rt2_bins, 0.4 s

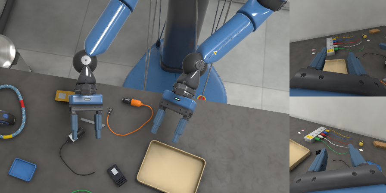R 518 -298 178, 95 12 -30, 22 -92 32, 60. L 502 -63 209, 91 -32 -28, -39 -89 -23, 60. Base. Camera 789 -101 1240, -36 -3 -93, -9 100 0

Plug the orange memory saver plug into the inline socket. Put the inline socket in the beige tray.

0 136 98 131 148 113 75 92 105 114 111 128 114 81 92 128 128 128
